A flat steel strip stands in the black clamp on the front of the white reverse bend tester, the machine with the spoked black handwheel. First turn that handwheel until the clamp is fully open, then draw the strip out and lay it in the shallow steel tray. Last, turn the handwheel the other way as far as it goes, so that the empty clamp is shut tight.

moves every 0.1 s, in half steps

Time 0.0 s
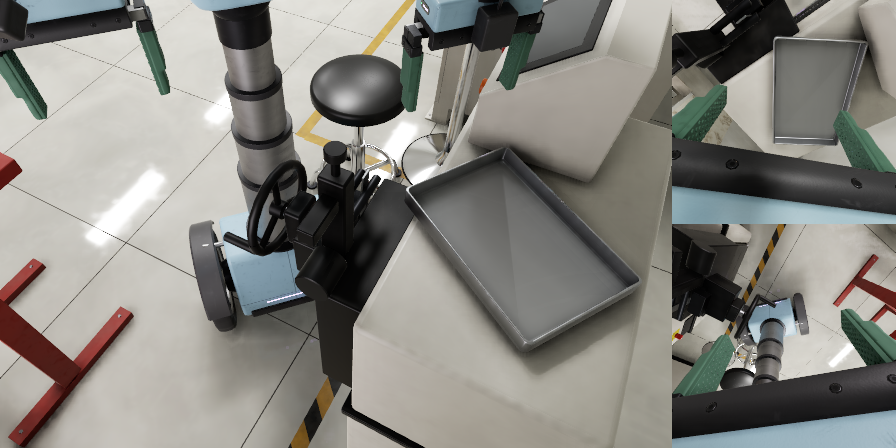C554 R440586353499600500404500471110e372543381 L534596366500600501595500530110e567551432

R500500500500500500460
R500514504499496498460
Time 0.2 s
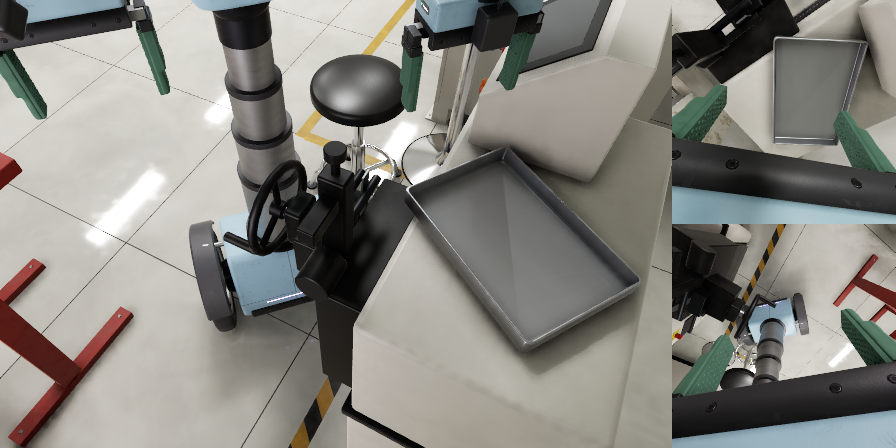C554 R440586353500600500405500470103e372543381 L534596366500600501595500530110e567551432

R502536513500490496460
R501562521501484493460
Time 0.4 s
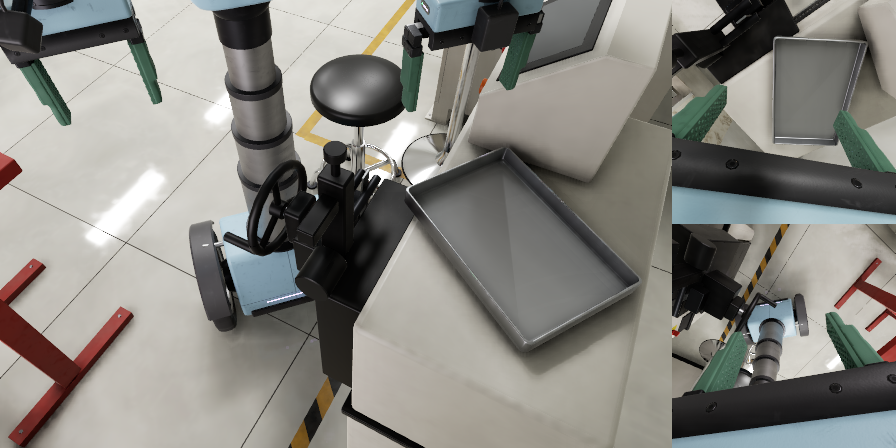C554 R440590354501600500406501467082e370545381 L534596366500600501595500530110e567551432

R500582529500480491470
R501598535501476488500
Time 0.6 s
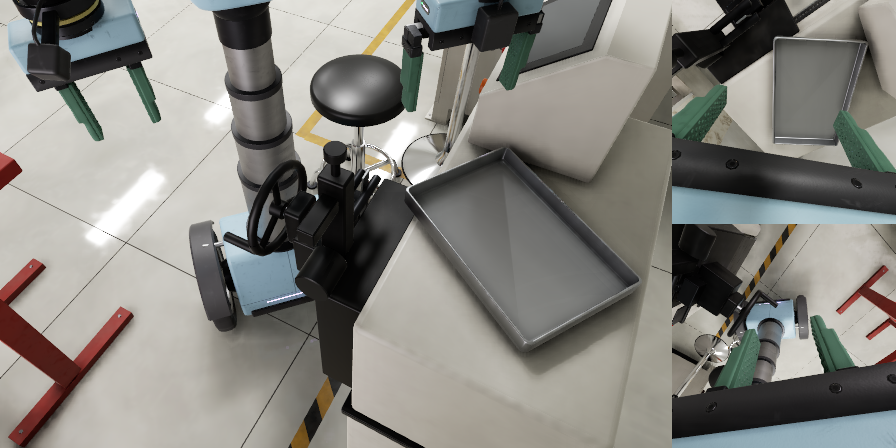C554 R440602359505600501409505458052e367550380 L534596366500600501595500530110e567551432

R503608539500472487500e465552501
R503612539499470485500e466554503
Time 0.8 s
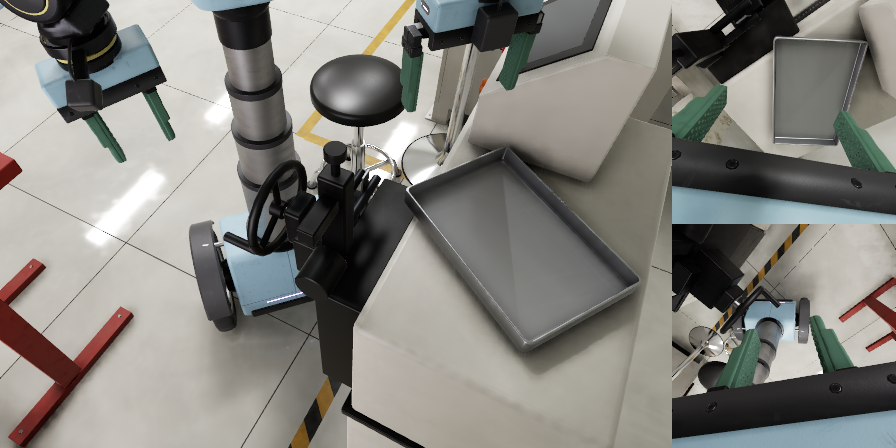C554 R441614363511599502415510448052e363556380 L534596366500600501595500530110e567552432

R502614541500470487500e470554503
R502614541500470487500
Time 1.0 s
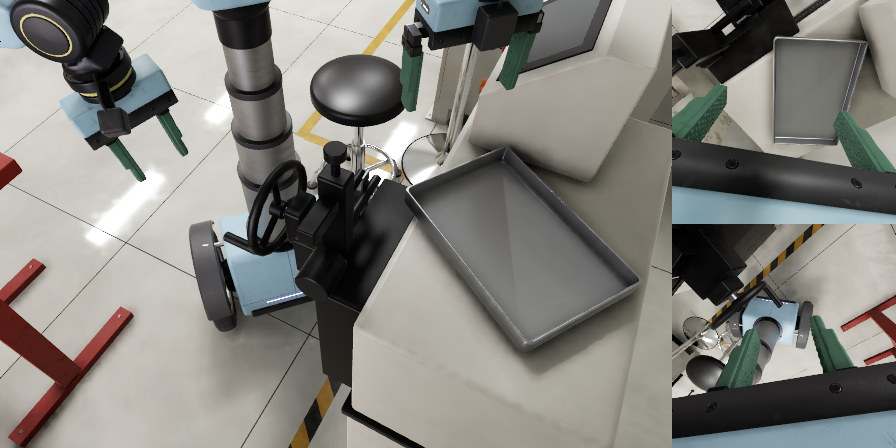C554 R441627368515599503423514438052e360562381 L533596366500600500595500530110e567551432

R502614541500470487500
R501612539500472487500
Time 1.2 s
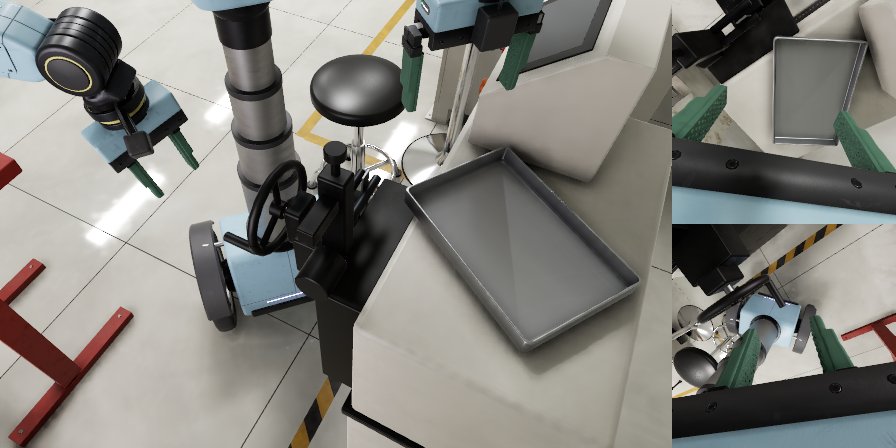C554 R441639372520598506431518430052e358569381 L534596366500600501595500530110e567551432

R499612540500472487500
R501606539500472487500e492554506
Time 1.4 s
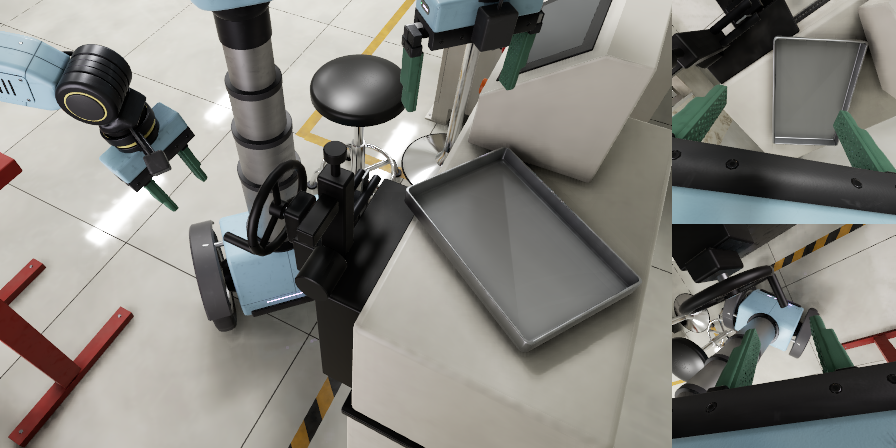C554 R441652377525597508440522423052e356576382 L534596366500600501595500530110e567551432

R502598537500474487500e498548505
R500580529499480489500e500538504
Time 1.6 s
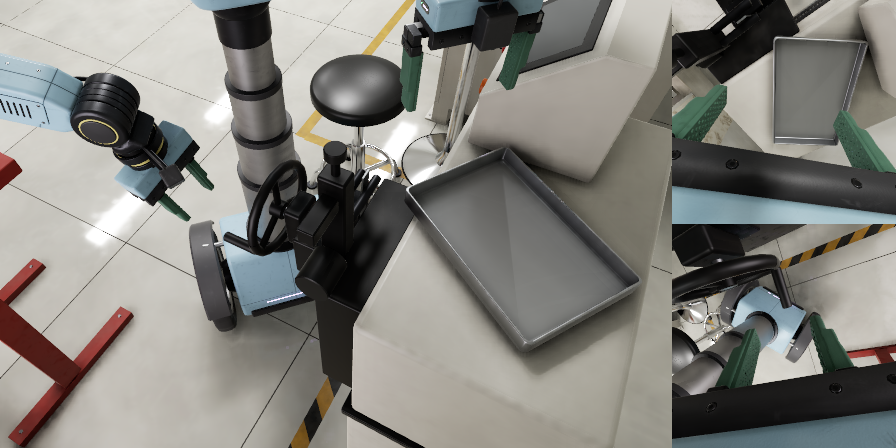C554 R441662381528595511449525418052e356581382 L534596366500600500595500530110e567551432

R500558522501486493500
R500534513500490496500
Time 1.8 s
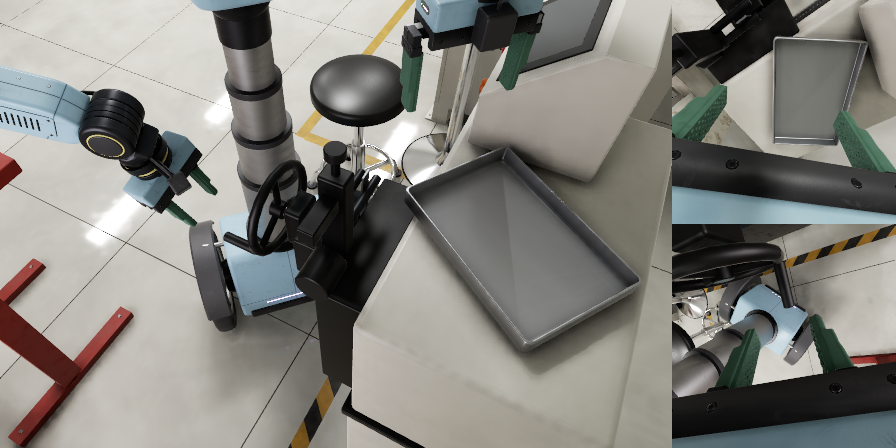C554 R442667383530595513453526415052e357584382 L534596366500600501595500530110e567551432

R500512504
R500502500
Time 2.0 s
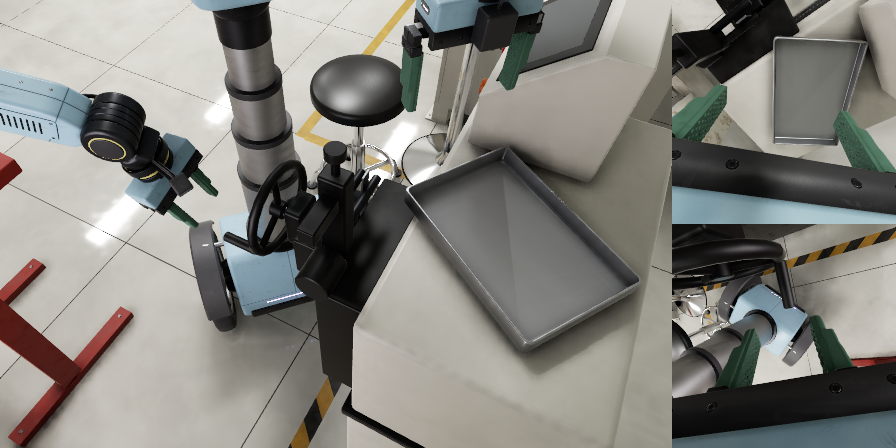C554 R442668384530594512455526415052e357585383 L534596366500600501595500530110e567551432

hold
R500500500500500500494
R504512500
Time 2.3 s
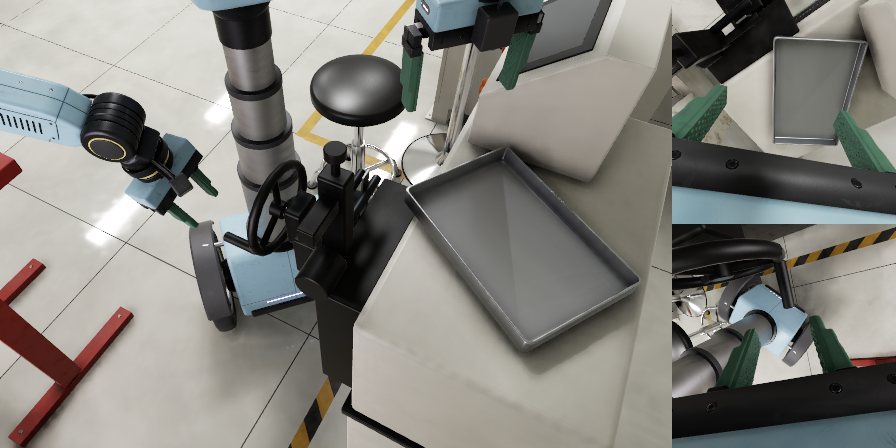C554 R442668384531594512455526415046e357585383 L534596366500600501595500530110e567551432

R510532502
R515554504
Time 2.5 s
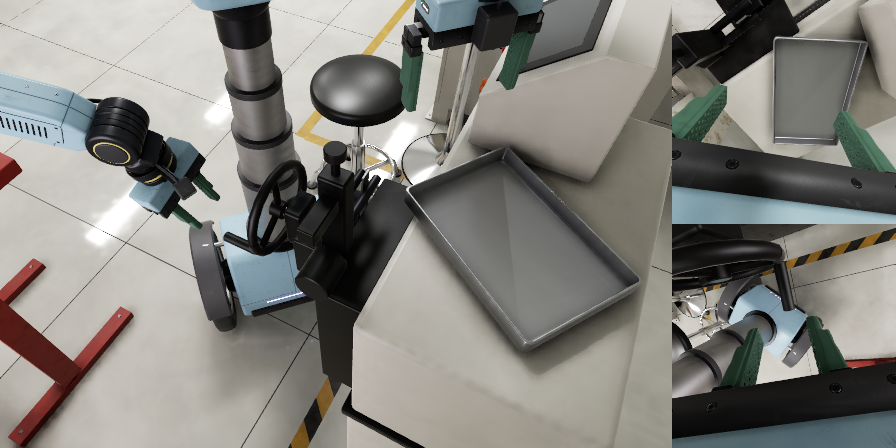C554 R443672384530594513455526415046e358587382 L534596366500600500595500530110e567551432

R521570503
R522578505
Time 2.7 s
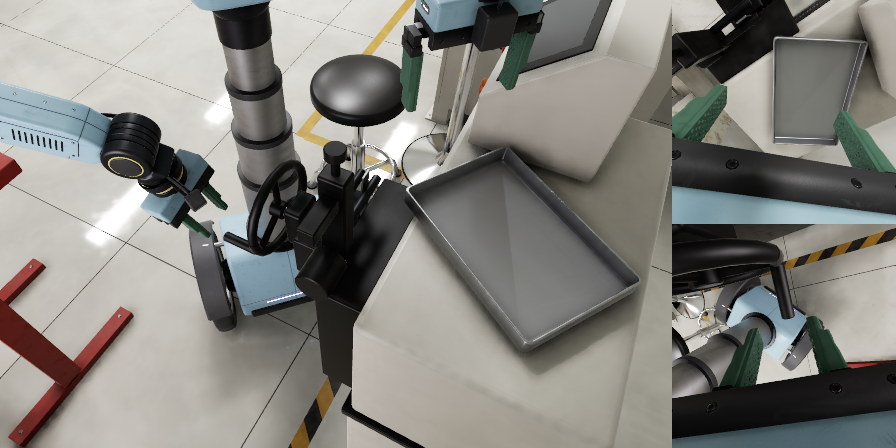C554 R445679384530594513455526415046e362592381 L534596366500600501595500530110e567551432

R523578507
R520572506
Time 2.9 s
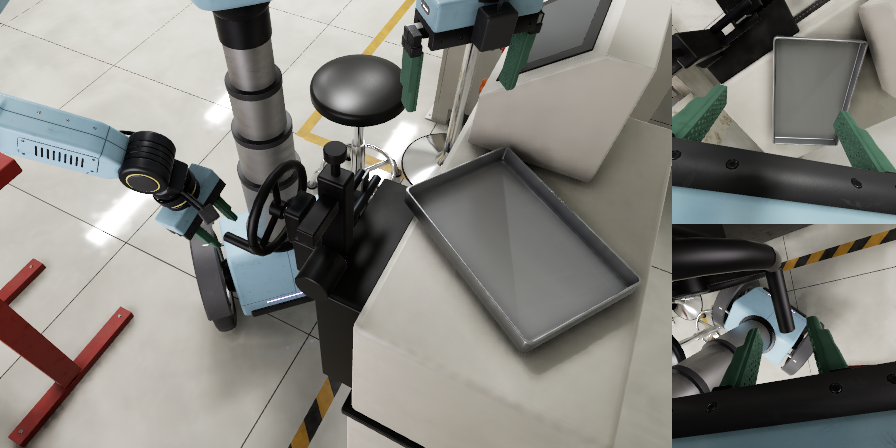C554 R448688385530594513455526415046e367597381 L534596366500600501595500530110e567551432

R516562506500502500490
R512548506
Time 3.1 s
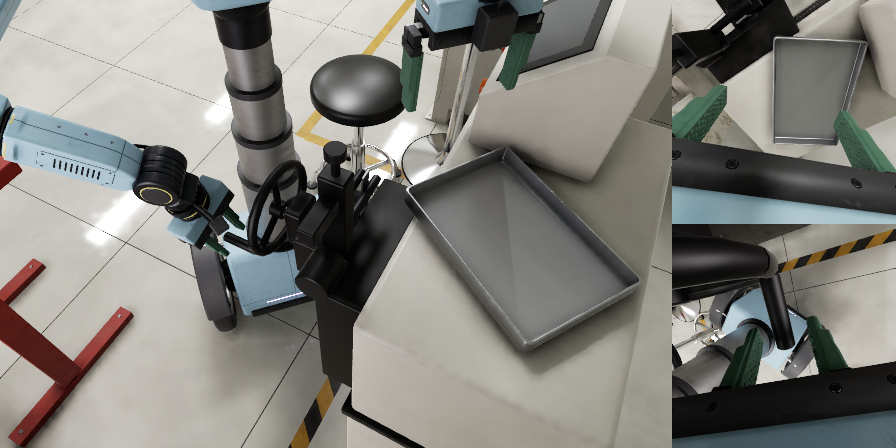C554 R449695386530594513454526415046e370602381 L534596366500600501595500530110e567551432

R509532505
R504518503
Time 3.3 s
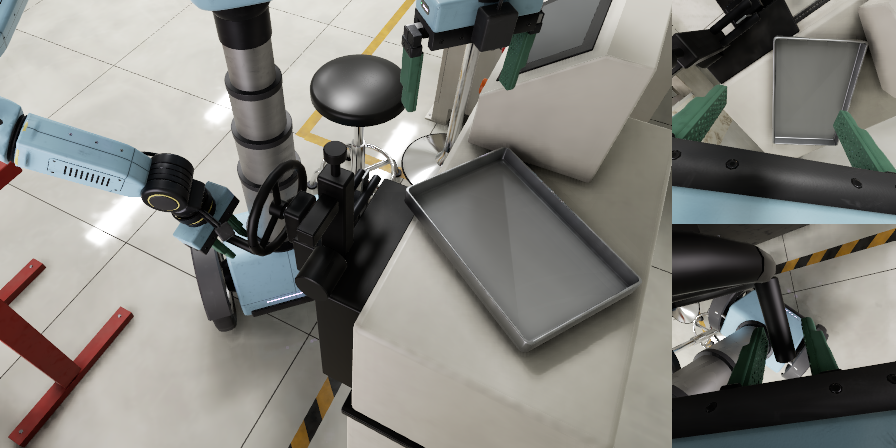C554 R450699386530594513454526415036e372604381 L534596366500600501595500530110e567551432

R501506502
hold
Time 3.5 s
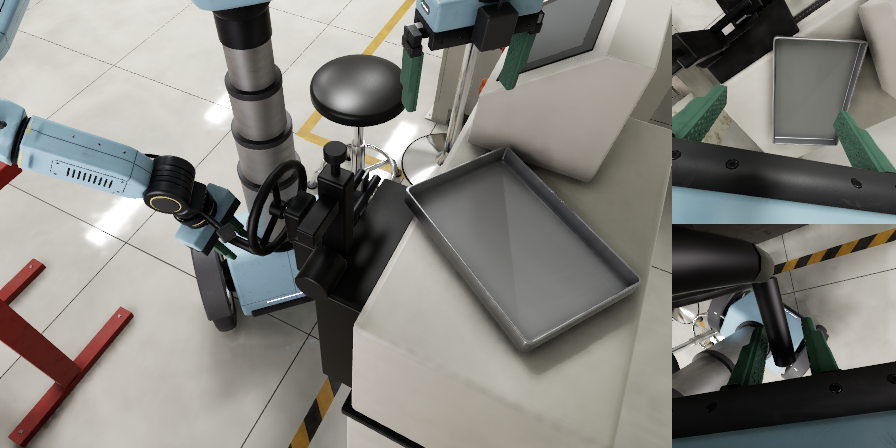C554 R451700387530594513454526415036e372605381 L534596366500600501595500530110e567551432

R500500500500500500478
hold
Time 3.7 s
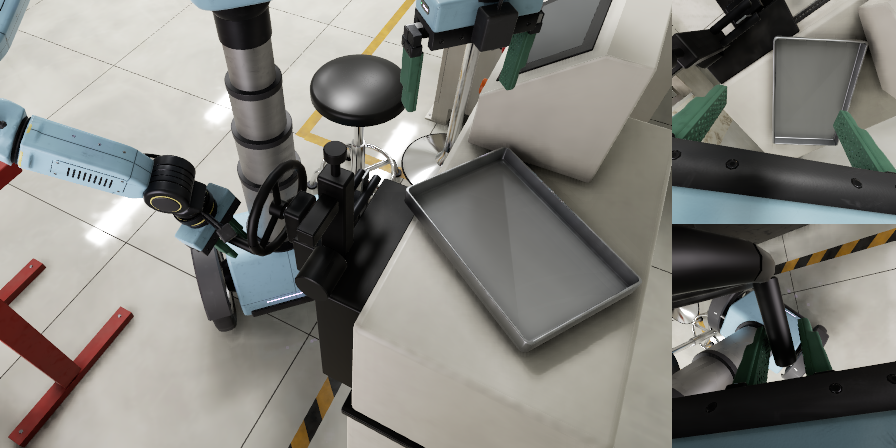C554 R451700387530594513454526415022e372605381 L534596366500600501595500530110e567551432

hold
R499500498498500501500
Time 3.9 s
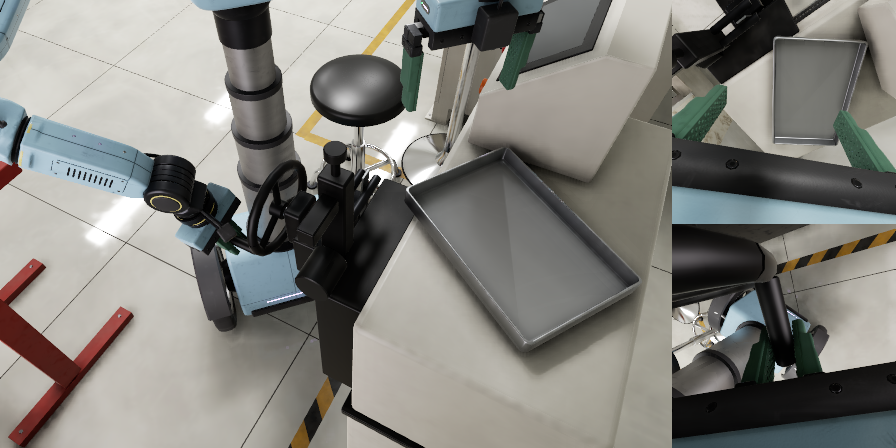C554 R451700387531594513454527415018e372605381 L534596366500600500595500530110e567551432

hold
R499500498500500500494
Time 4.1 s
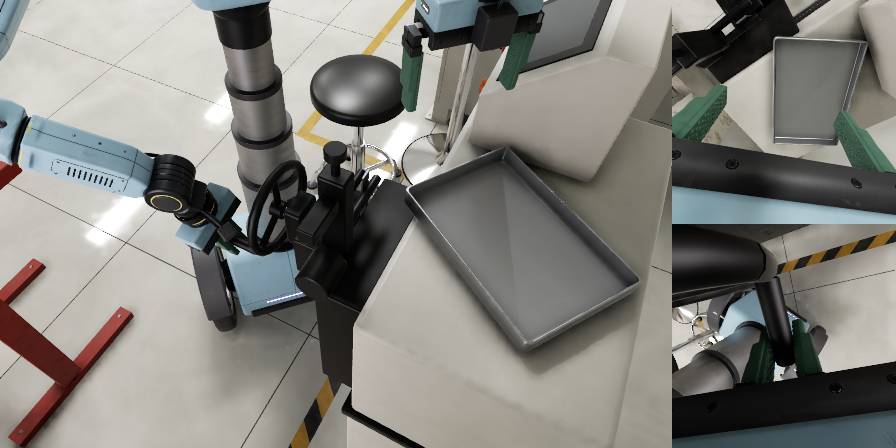C554 R451700387531594512455526415018e372605381 L534596366500600501595500530110e567551432

hold
hold
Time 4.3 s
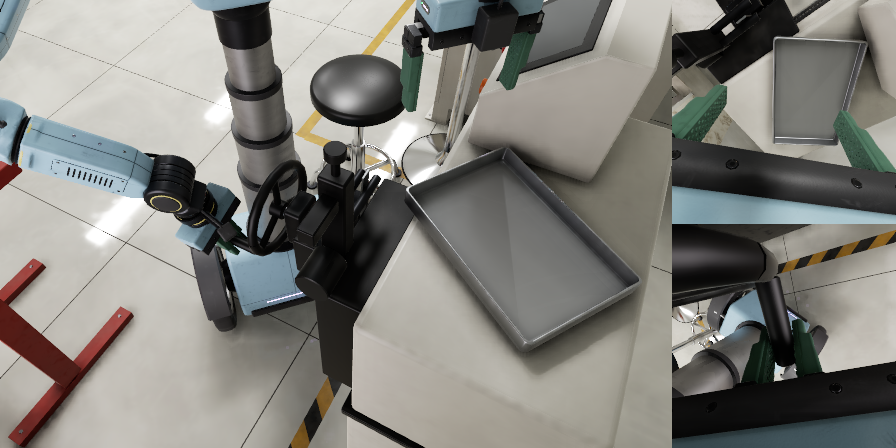C554 R451700387531594513455526415018e372605381 L534596366500600501595500530110e567551432

R496488491e499486494
R493474486
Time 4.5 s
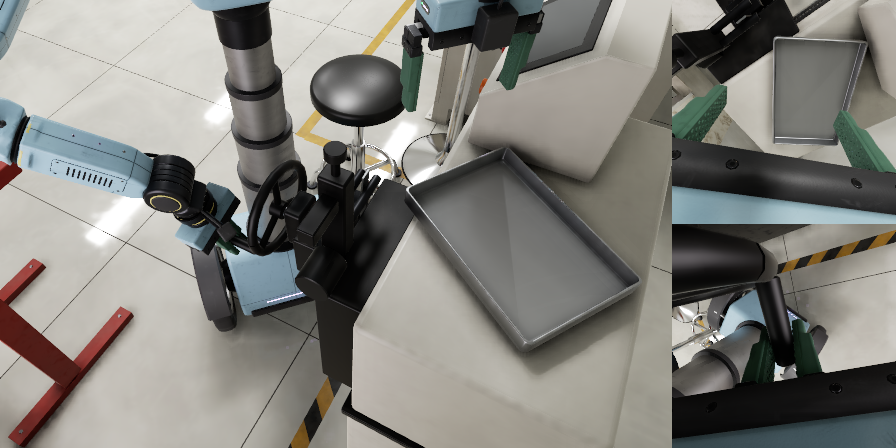C554 R451699386531594513455526415018e372604381 L534596366500600501595500530110e567551432

R491456482
R492438484500502500506
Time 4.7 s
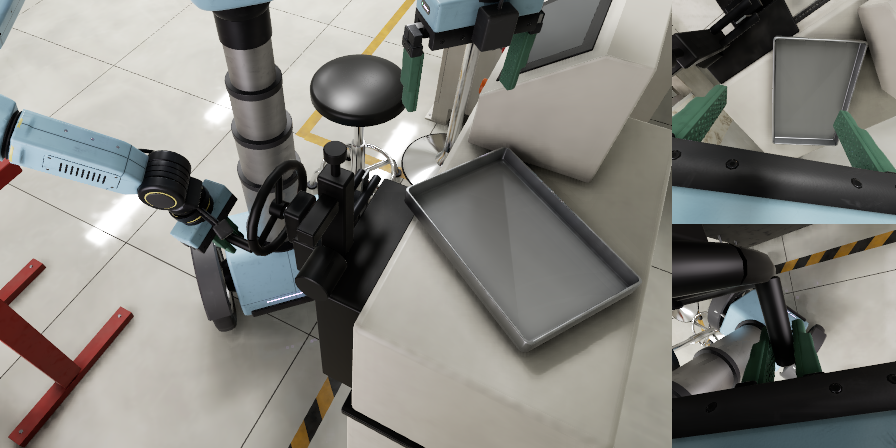C554 R450695385530595513455526415018e371601380 L534596366500600501595500530110e567551432

R497420495500502500504
R504412509
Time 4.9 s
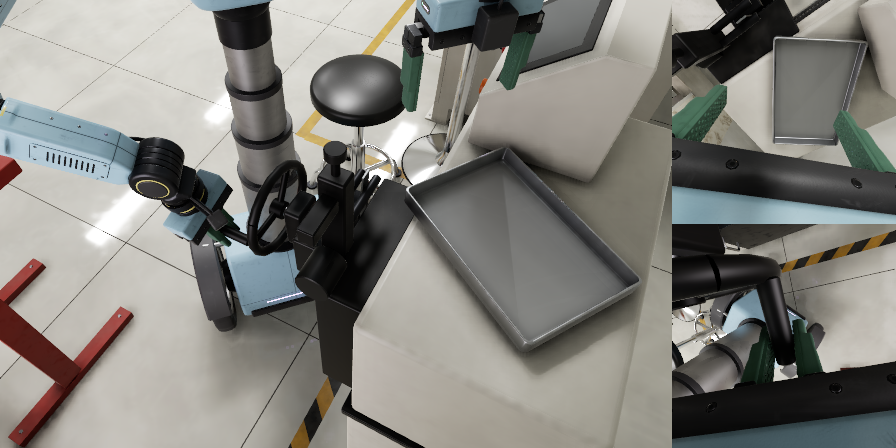C554 R449689384530595512455525415019e368596380 L534596366500600501595500530110e567551432

R516416528
R524424546
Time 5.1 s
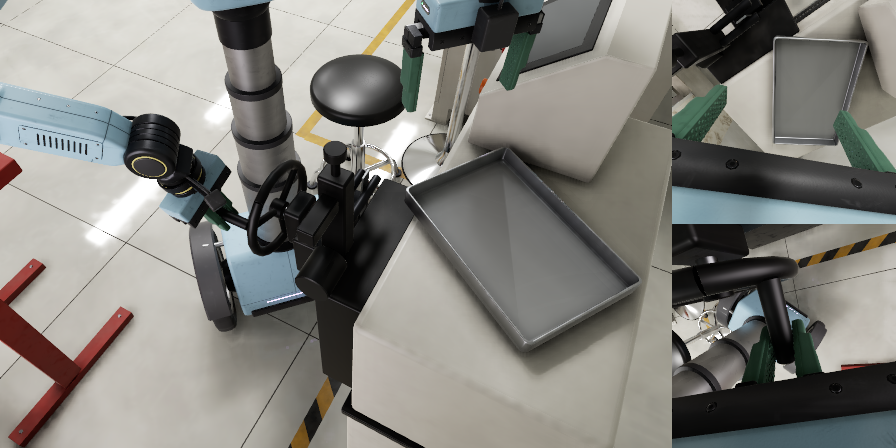C554 R450679386530595512455525414018e367592379 L534596366500600501595500530110e567551432

R534438566
R544456581
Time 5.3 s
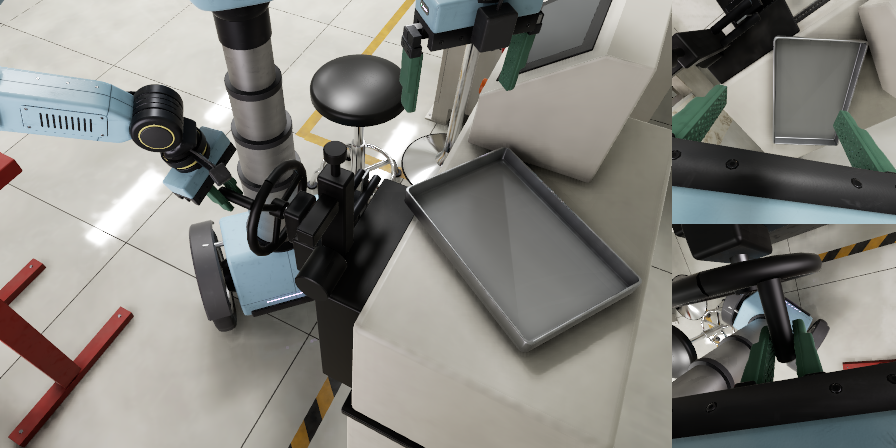C554 R454670392529595511454524414018e368590378 L533596366500600501595500530110e567551432

R547482588
R547504588
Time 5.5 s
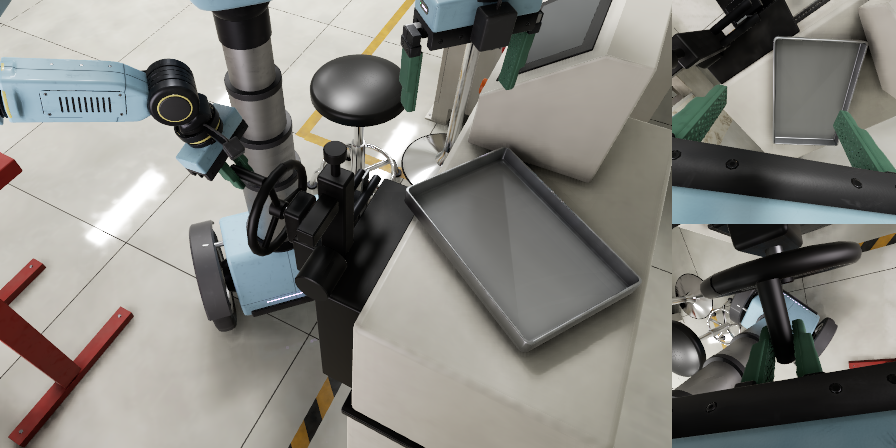C554 R457667399529595511454524414018e374591376 L533596366500600501595500530110e567551432

R545528585
R542544578
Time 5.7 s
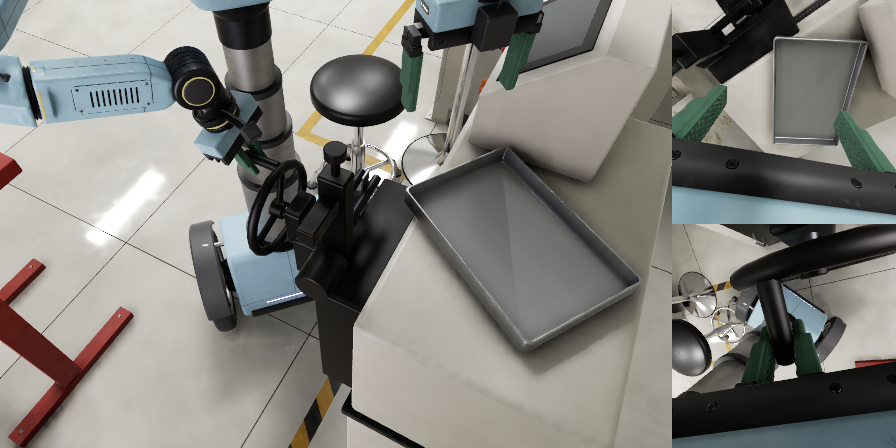C554 R463669411530595512455525414017e380597376 L534596366500600501595500530110e567551432

R534560561
R527574551
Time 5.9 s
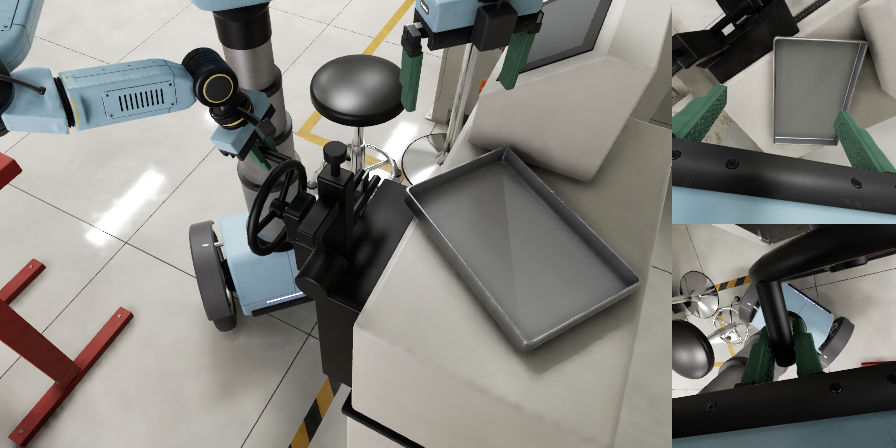C554 R466674416530595511454525414019e387604377 L533596366500600501595500530110e567551432

R518584533
R510590515
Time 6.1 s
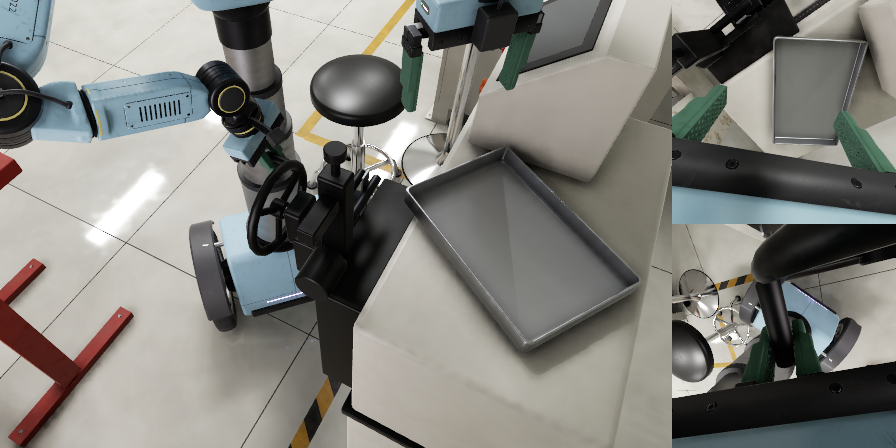C554 R469685421530595512455526415018e390610380 L533596366500600501595500530110e567551432

R498590496
R490586478
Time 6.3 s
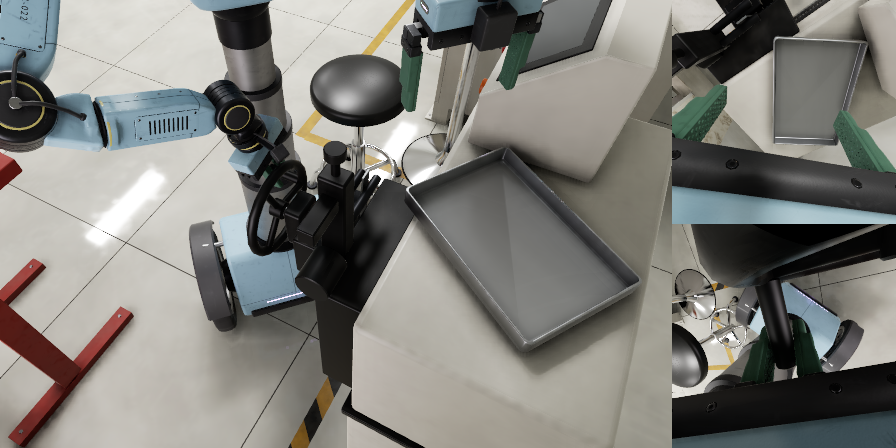C554 R469695421530594512455526414018e391615383 L533596366500600501595500530110e567551432

R480578459
R472568442 L498502501499498498460
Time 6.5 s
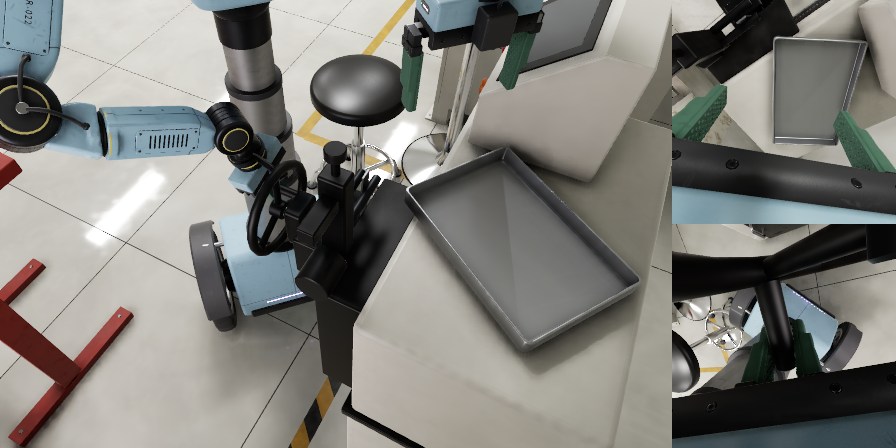C554 R468704418530594513455526414019e389617384 L534596366500600500595500530110e567551432

R463550427e480484492 L488510508494494496460
R457530416 L479520517489488490460
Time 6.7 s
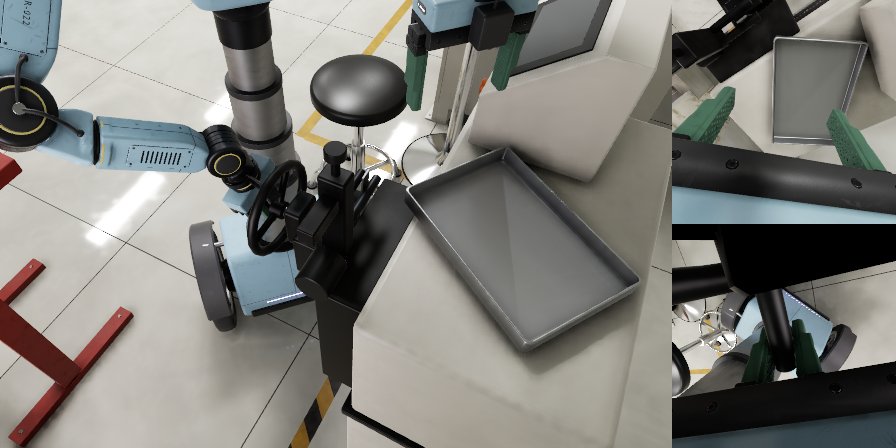C554 R465709413530594513455526415018e388616384 L533597367501600500595499531095e568552433

R457506414 L468532526481478485460
R457488414 L458542533477472480471
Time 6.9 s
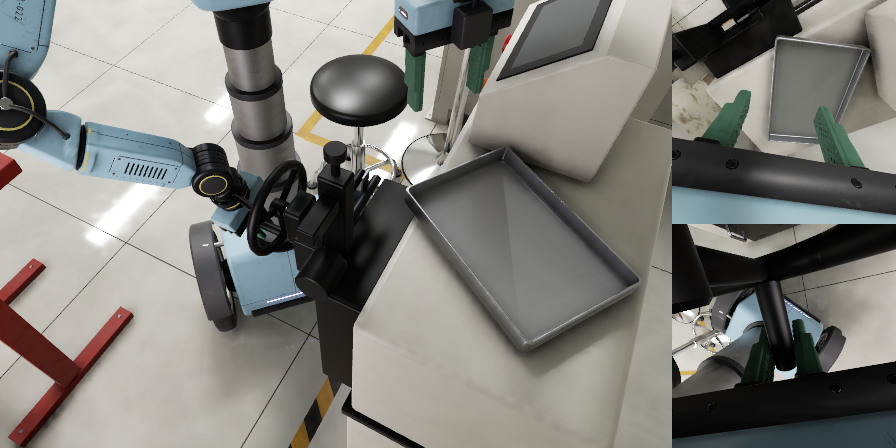C554 R459711402530595513455526414019e385612382 L529601370508599492592496540059e569551434

R463472427 L450550535474470477500
R470462441 L448554534470466475500
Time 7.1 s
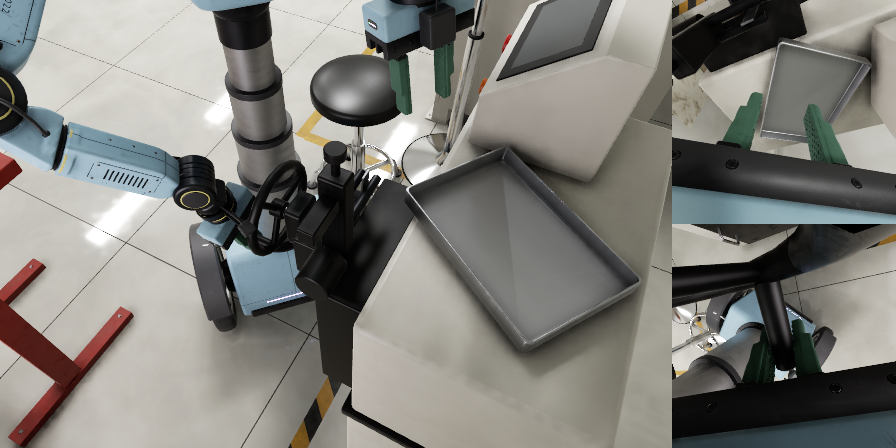C554 R455709394530595512455525414018e382607380 L524606374518597483586493550044e569551434

R478460459 L446556531468466475500
R484464472 L444558527469466477500
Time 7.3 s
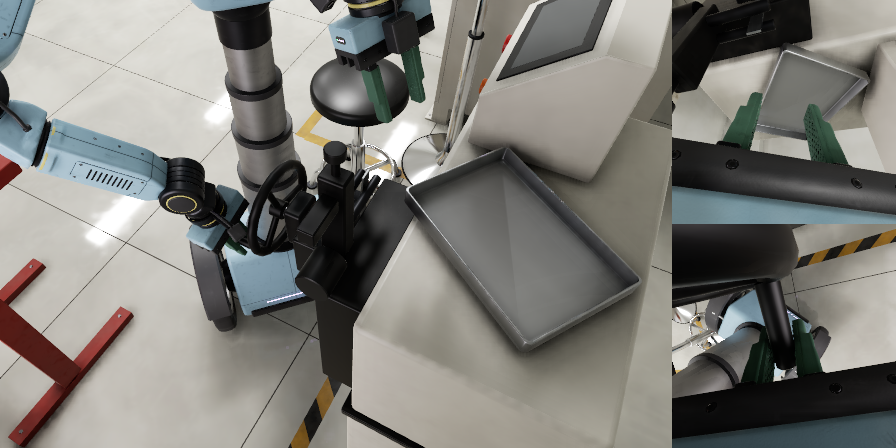C554 R452705390530595512455525414019e379603378 L518612378530592475578491562044e565551430

R489472481 L443562521471464476500
R491476486 L447564514470464475500
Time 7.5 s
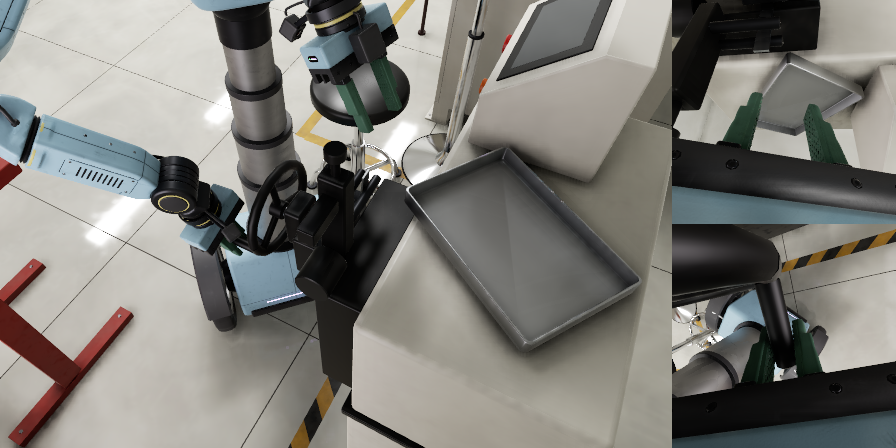C554 R452702388530595512455525414019e378600378 L514617380539587470571492570044e556552422

R494478487 L450560506472468478500e395522433
R496482491 L455554499475472481500e392512446
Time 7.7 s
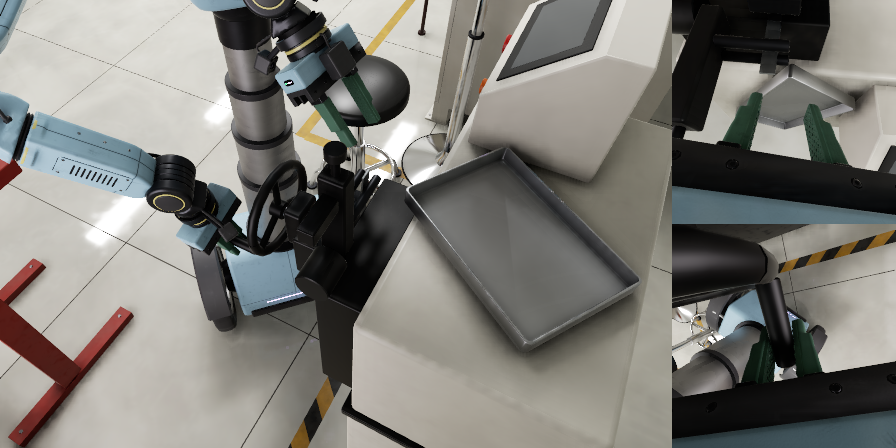C554 R451700387530595512455526414018e377599378 L508624381551579467560494579044e544555415

R495480489 L467540496481478485500e402500463
R494476487 L476528496486484489500e427498477
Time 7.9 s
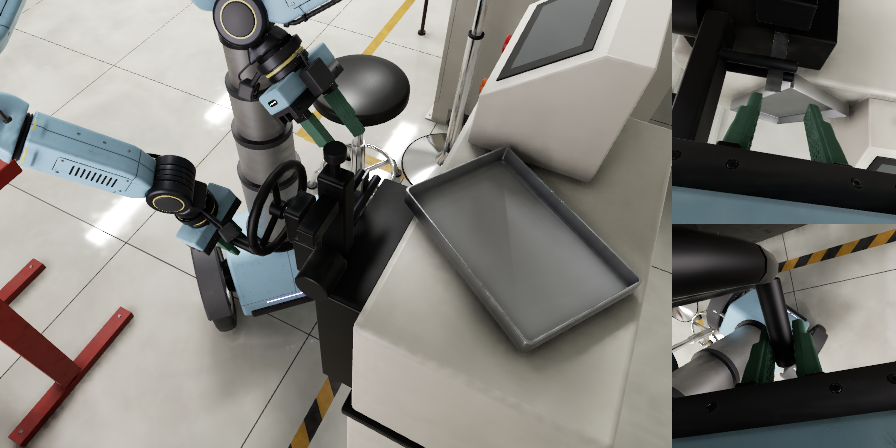C554 R451700387530594514455526415018e377599378 L503631380562571466550498586044e533555410

R494476487 L488514497e462500490
L496506500497498499500
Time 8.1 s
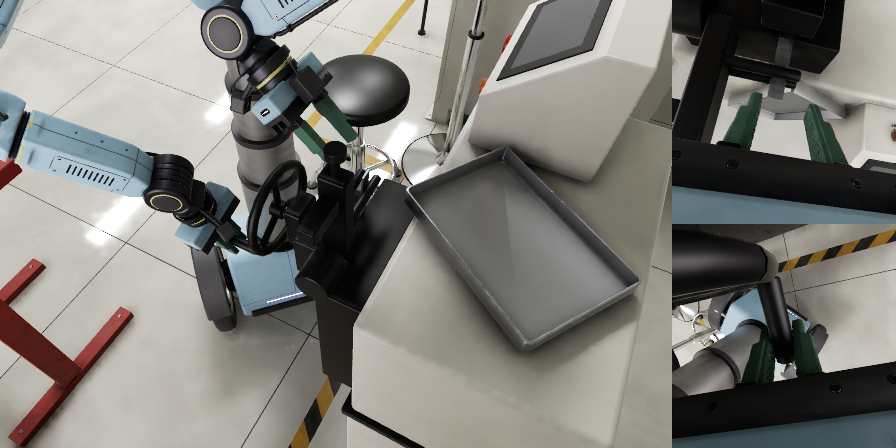C554 R450699387530594513455526415018e376598377 L501632380564568465547500588044e528555409

hold
R497488490
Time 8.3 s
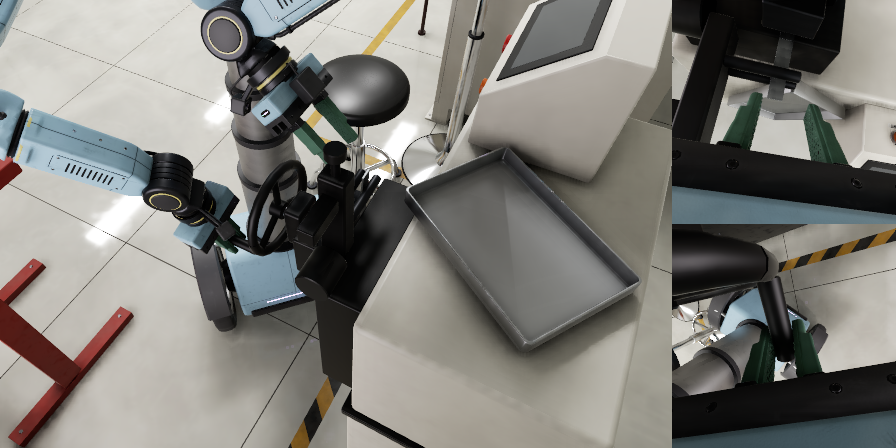C554 R450698386530594514455527415018e376598377 L501633380565568465547501588044e528555409

L501502497500500500494
R499494494 L510510489
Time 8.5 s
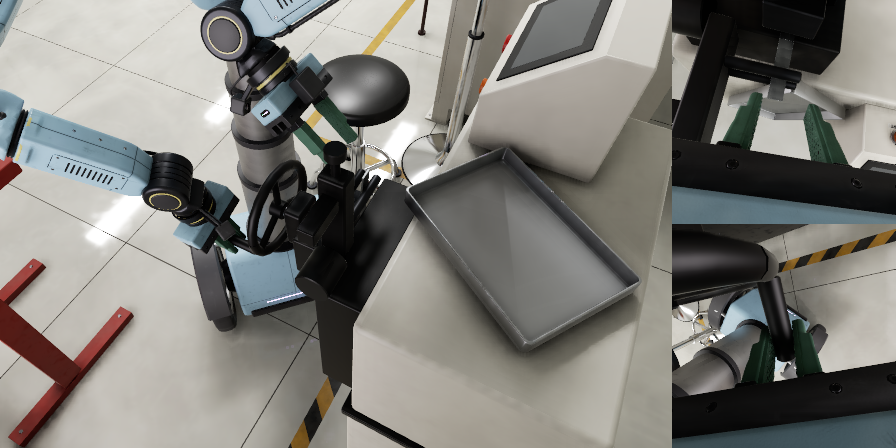C554 R450698386530594513455526415018e376598377 L501633380565568465547501588044e528555409

R501498497 L519520480
L529528473
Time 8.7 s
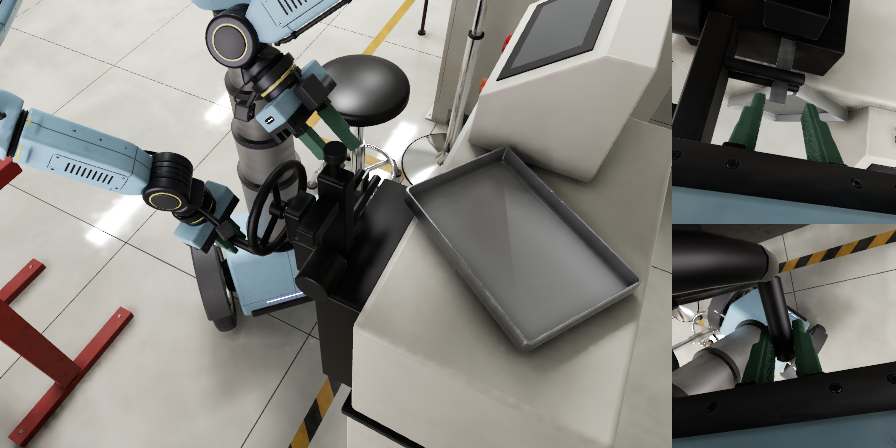C554 R450698386530594513455526415018e376598377 L503635378565568465547501588038e529557409

L534532473
L526526481
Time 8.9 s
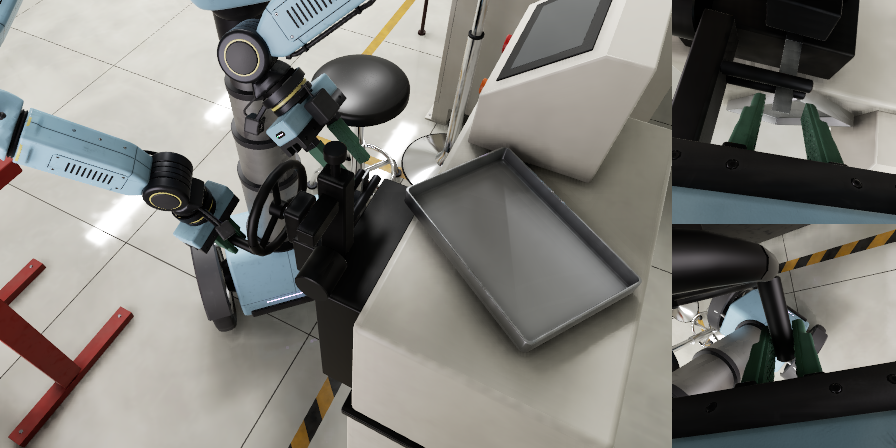C554 R450698386530594513455526415018e376598378 L507639375565568465547501588038e531559409

L514516491
L506506495
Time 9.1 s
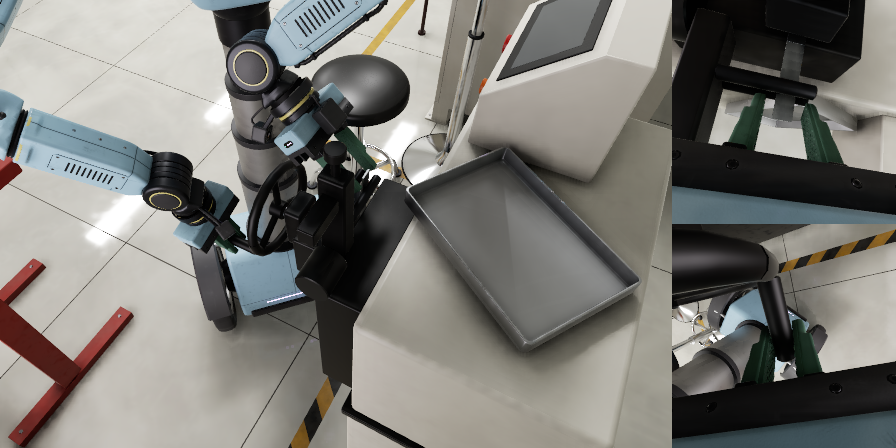C554 R450698386530594513455526415018e376598378 L509640374565568465547500588038e532560409

hold
L500500500
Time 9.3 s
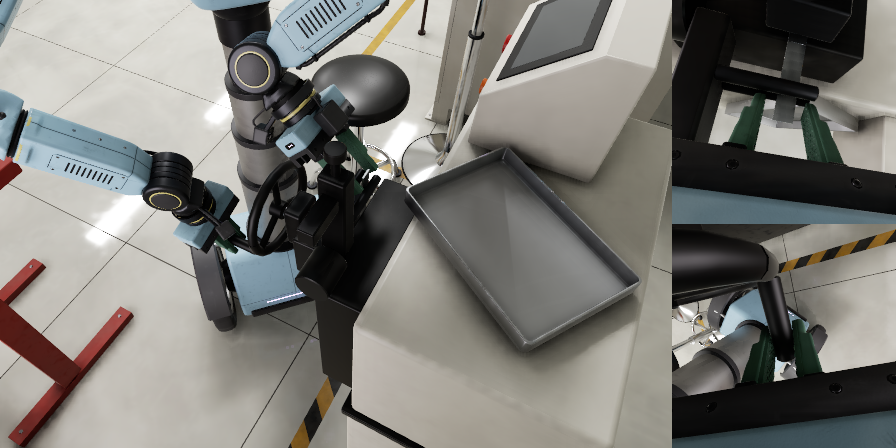C554 R450698386530594513455526415018e376598378 L509641373565568465547501588038e532560409

L500500500501500502462
hold
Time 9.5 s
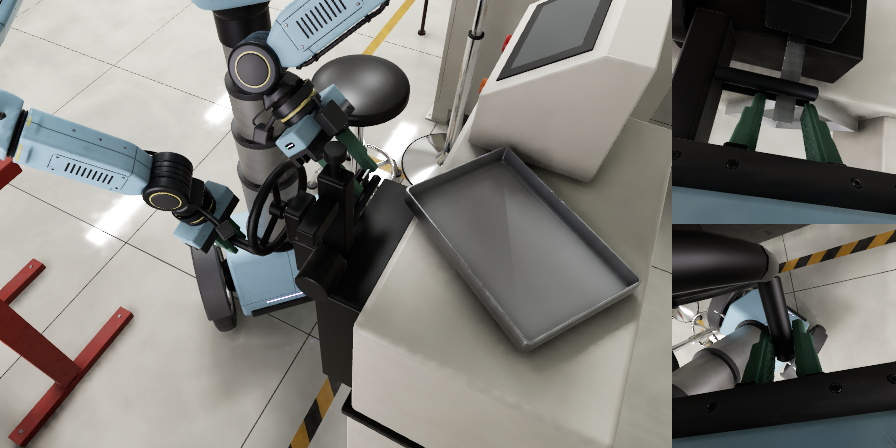C554 R450698386530594513455526415018e376598378 L509641373564568465547501588030e532560409

hold
hold
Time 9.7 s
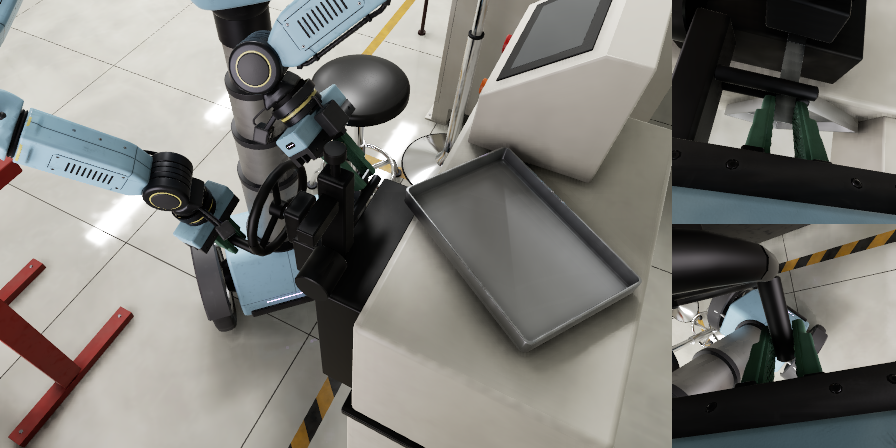C554 R450698386530594513455526415018e376598378 L509641373564568465547501588019e532560409

hold
hold
L500490500
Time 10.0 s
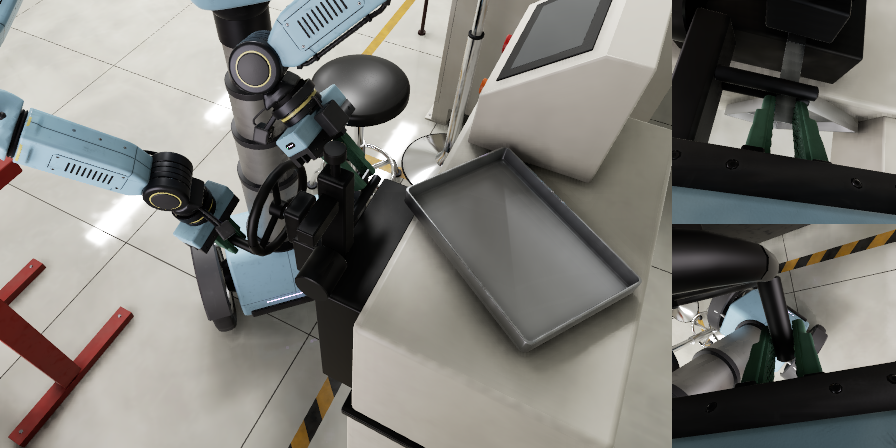C554 R450698386530594513455526415018e376598378 L509641373564568465547501588019e532560409

L500478500
L500462500
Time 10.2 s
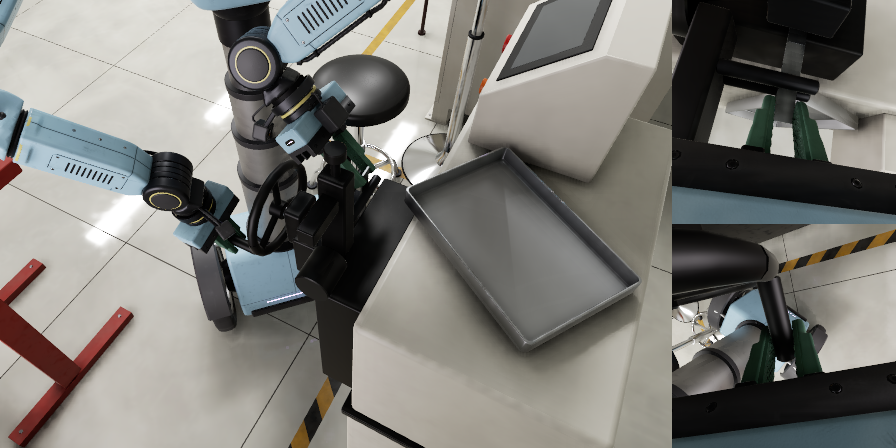C554 R450698386530594513455526415018e376598378 L509639373564568465547501588019e533558410

L501446502
L501428502501500497500
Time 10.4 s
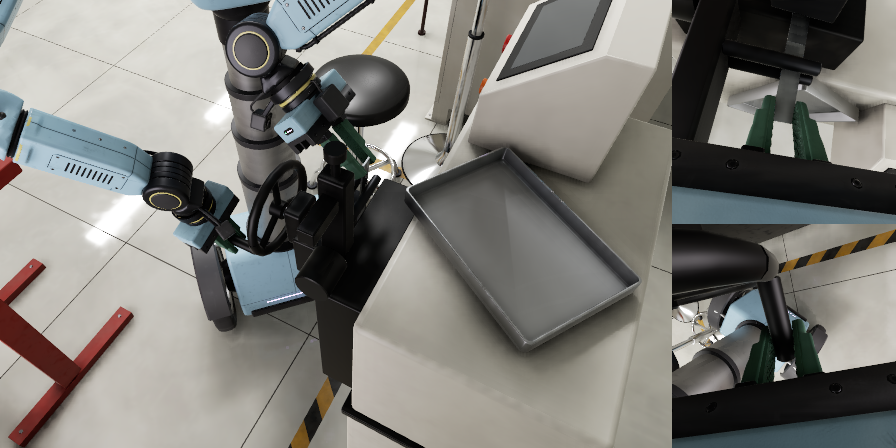C554 R450698386530594513455526415018e376598378 L509633373564569465547501588019e534554411

L500416500
L500406500500500500500
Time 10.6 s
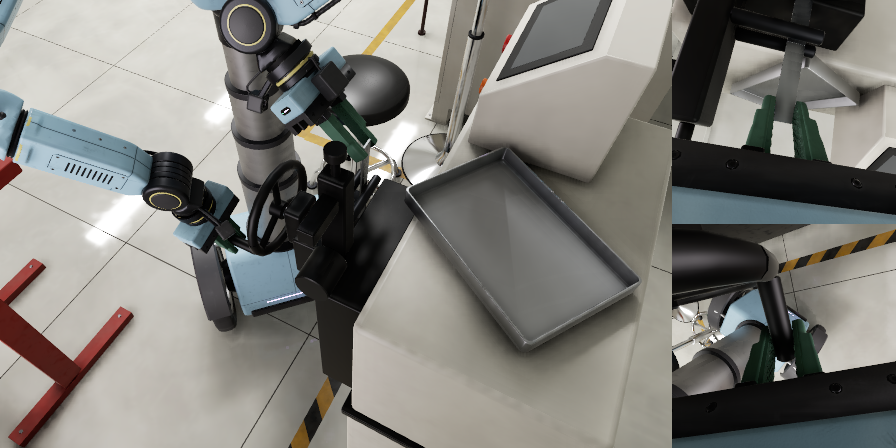C554 R450698386530594513455526415018e376598378 L509623374565568465547500588019e535549413

L500404500
L500412500
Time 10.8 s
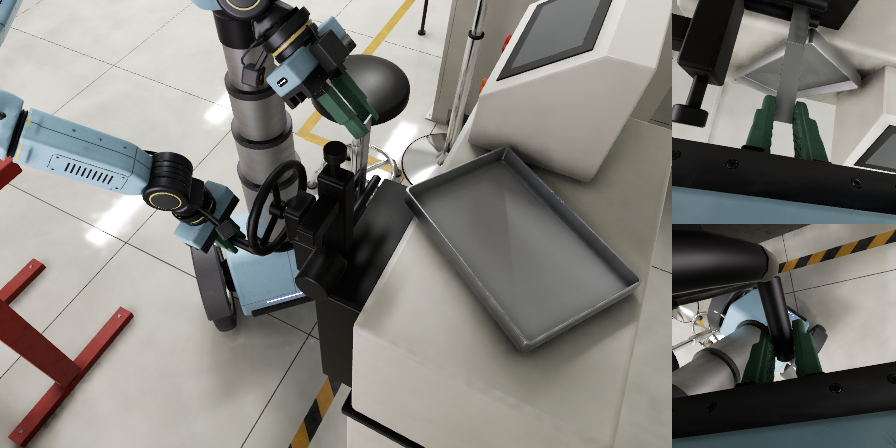C554 R450698386530594513455526415018e376598378 L509615373564568465547500588019e537542416

L500428500e499448525
L502458499e493464517
